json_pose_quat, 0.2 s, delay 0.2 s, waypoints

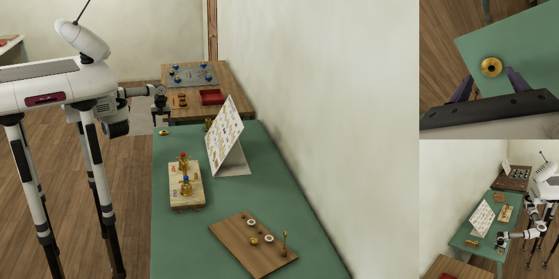R 587 393 61, -2 0 -100, 90 -43 -1, 74. Base. Camera -46 -1555 1027, 39 79 -47, 89 -45 -3
{"arm": {"position": [0.587, 0.393, 0.061], "rotation": [0.002, -0.845, -0.535, 0.008], "gripper": 0.074}, "base": [0.000, 0.000, 0.000]}

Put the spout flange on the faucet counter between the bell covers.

{"arm": {"position": [0.589, 0.388, 0.032], "rotation": [0.002, -0.847, -0.532, 0.005]}}
